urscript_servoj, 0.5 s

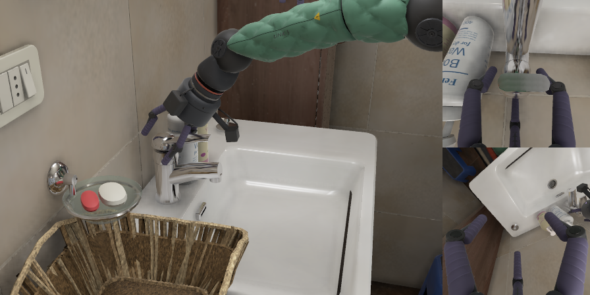R joints -11 31 5 60 -20 89 12, 606 -179 357, 0 0 -100, 0 100 0, 102. L joints -11 60 9 48 -42 36 64, 837 57 120, 57 0 -82, -41 86 -29, 76. Torso joints 245. Camera 466 953 574, 24 -87 -43, -96 -27 -1
servoj([-0.1932, 0.5324, 0.0808, 1.0501, -0.3443, 1.5474, 0.2132]) # right
rq_move(0) # right
servoj([-0.1942, 1.0557, 0.1637, 0.8375, -0.7250, 0.6251, 1.1108]) # left
rq_move(65) # left
set_torso([0.245])

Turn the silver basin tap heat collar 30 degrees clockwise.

servoj([-0.1930, 0.5333, 0.0805, 1.0491, -0.3441, 1.5480, 0.2130]) # right
servoj([-0.1908, 1.0625, 0.1613, 0.8342, -0.7173, 0.6202, 1.0949]) # left
rq_move(155) # left
